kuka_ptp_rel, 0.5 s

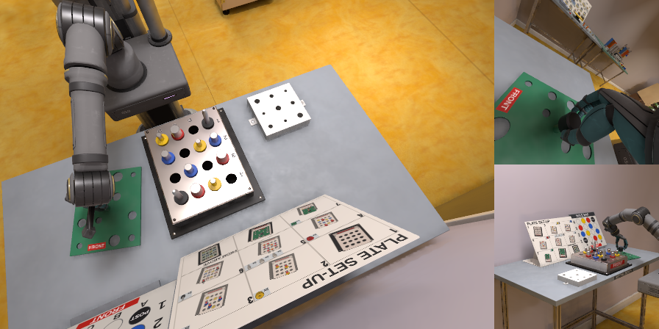R joints -14 46 -33 71 -11 84 116, 503 -148 49, 0 0 -100, -60 -80 0, 32, tips 13 18 105, 17 63 106, 3 62 106. Torso joints 493. Base. Camera 786 159 660, -35 13 -93, 39 92 -1

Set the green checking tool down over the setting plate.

PTP_REL {A1 -0.04, A2 0.17, A3 0.03, A4 0.33, A5 0.07, A6 -0.43, A7 0.17}
GRIP(9.7)
SET_thumb({thumb_x 2.3, thumb_y 18.8, thumb_z -7.6})
SET_index({index_x -0.3, index_y -11.9, index_z -3.7})
SET_middle({middle_x 0.8, middle_y -5.0, middle_z -2.2})
